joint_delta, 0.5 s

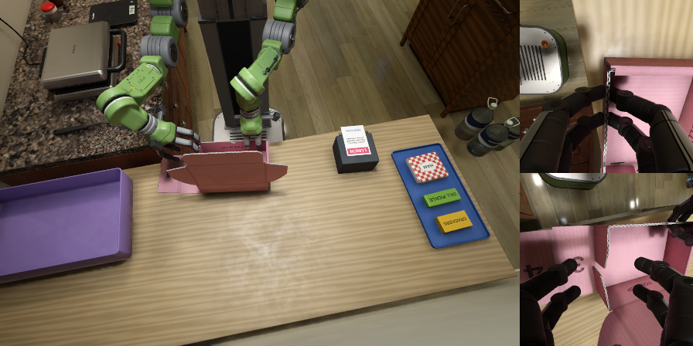R joints 7 -7 78 44 143 153 30, 521 -145 120, 0 43 -90, 0 90 43, 65, tips 19 -41 146, 18 41 147, -18 41 147, -18 -41 147. L joints -20 -27 82 56 128 135 -30, 466 65 57, 10 -1 -99, 99 0 10, 0, tips 18 5 145, 18 -7 146, -18 -7 146, -18 5 146. Torso joints 716. Base. Camera 987 108 897, -43 -3 -90, 3 100 -4

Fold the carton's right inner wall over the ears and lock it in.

R636565441406533466371501t500500500i500500500m500500500r500500500 L499501506508482525483500t500470478i500542465m500542466r500457464 T503 B500500500
